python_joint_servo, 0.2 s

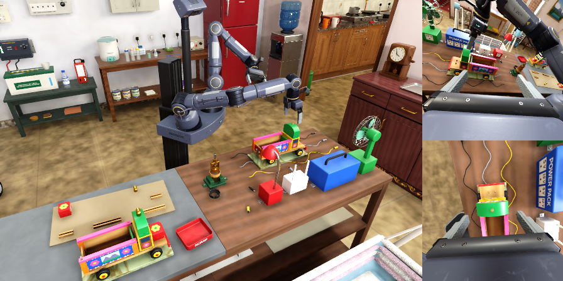R joints -11 75 63 35 108 -91 -12, 638 61 256, 10 14 -99, 80 -61 -1, 108. L joints 29 -10 0 130 60 60 78, 369 193 357, 54 -74 -40, -68 -66 31, 110. Torso joints 546. Base. Camera 923 -1414 995, -41 74 -53, 88 48 0
right.servo_j([-0.195, 1.315, 1.096, 0.608, 1.881, -1.587, -0.206])
right.gripper.move(0.108)
left.servo_j([0.498, -0.169, -0.003, 2.269, 1.042, 1.053, 1.363])
left.gripper.move(0.110)
torso.move(0.546)
base.move(0.000, 0.000, 0.000)

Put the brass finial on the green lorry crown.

right.servo_j([-0.139, 1.279, 1.103, 0.661, 1.889, -1.580, -0.164])
right.gripper.move(0.068)
